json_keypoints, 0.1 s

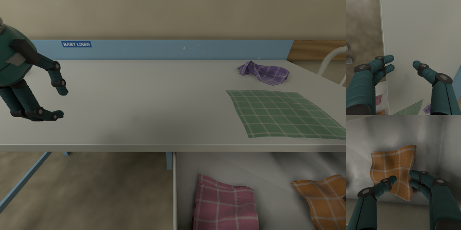R 367 -393 732, 13 16 -98, -1 -99 -17, 27, tips 0 -23 145, 12 21 146, -12 21 147. L 476 238 902, 43 0 -90, 90 0 43, 40, tips 0 29 146, 12 -28 146, -12 -27 146. Base. Head 0 34. Camera 197 0 1058, 83 0 -56, 0 -100 0
{"right": {"points": [350.7, -412.4, 849.2, 366.8, -369.5, 735.9, 366.3, -415.9, 728.0], "thumb": [0.0, -22.7, 145.5], "index": [11.5, 21.4, 146.4], "middle": [-11.5, 21.5, 146.7]}, "left": {"points": [424.6, 238.6, 1010.3, 503.4, 238.2, 915.0, 449.5, 238.1, 889.1], "thumb": [0.0, 29.2, 145.7], "index": [11.5, -28.1, 146.4], "middle": [-11.5, -27.1, 146.2]}, "base": [0.0, 0.0, 0.000], "head": [0.001, 0.599]}

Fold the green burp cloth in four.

{"right": {"points": [350.1, -412.5, 860.7, 366.2, -373.0, 746.0, 365.7, -420.7, 739.6], "thumb": [0.0, -23.4, 145.4], "index": [11.5, 22.2, 146.3], "middle": [-11.5, 22.2, 146.7]}, "left": {"points": [424.6, 238.7, 1010.1, 503.3, 238.4, 914.7, 449.7, 238.3, 889.0], "thumb": [0.0, 28.8, 144.9], "index": [11.5, -27.4, 146.3], "middle": [-11.5, -27.5, 146.2]}, "base": [0.2, 0.0, 0.000], "head": [0.001, 0.597]}
